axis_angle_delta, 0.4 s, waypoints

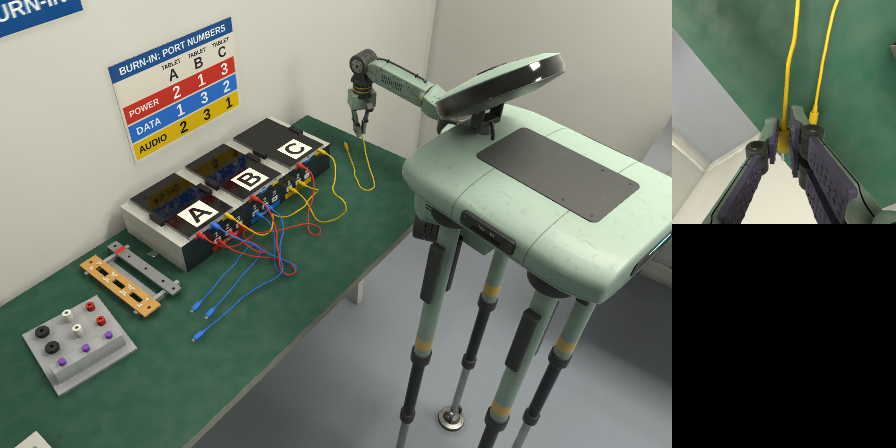R 788 -257 80, 0 0 -100, 40 92 0, 10. Base. Camera -386 883 1125, 55 -49 -67, -65 -76 1

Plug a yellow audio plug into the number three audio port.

position: -5.5 0.0 6.4; rotation: -0.01 0.04 1.00 10.0; gripper: 0.0
base: 0.0 0.0 0.0
